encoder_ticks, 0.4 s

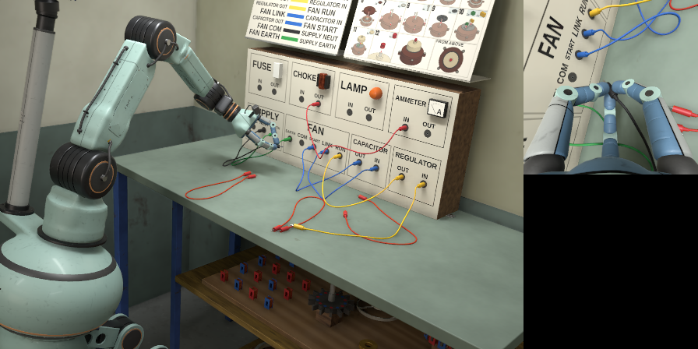R joints -16 19 99 -78 53 -83, 601 -24 95, 54 -63 -56, -60 17 -78, 7, tips 0 -11 143, 10 5 145, -11 5 146. Torso joints 101. Base. Camera -693 -1259 630, 67 66 -34, 72 -69 7
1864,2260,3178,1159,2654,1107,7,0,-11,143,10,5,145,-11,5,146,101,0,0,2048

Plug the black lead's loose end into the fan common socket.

1946,2242,3288,725,2491,1146,0,-1,-11,144,-9,2,136,8,2,135,101,0,0,2048
